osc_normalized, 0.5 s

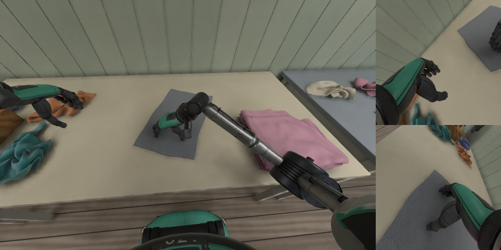R 453 38 16, 2 0 -100, 26 97 1, 96, tips 15 -8 123, 21 106 124, 4 107 125, -13 107 122, -28 104 102. L 460 341 168, 9 -2 -100, -96 25 -9, 60, tips 15 -9 125, 21 -84 125, 4 -84 125, -13 -85 121, -27 -87 109. Base. Head -5 42. Camera 148 -7 463, 63 -6 -77, -9 -100 1

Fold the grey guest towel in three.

[-0.329, -0.194, 0.000, 0.007, 0.004, 0.290, -1.00, 0.000, 0.000, 0.000, 0.000, 0.000, 0.000, 0.001, -0.007, 0.003, 0.000, 0.000, 0.000, 0.000, 0.000, 0.000, 0.000, 0.000, 0.000, 0.000, 0.000, 0.000, -0.24, 0.000, 0.000, 0.000, 0.000, 0.000, 0.000, 0.000, 0.000, 0.000, 0.000, 0.000, 0.000, 0.000, 0.000, 0.000, 0.000, 0.000, 0.000, 0.000, 0.000]
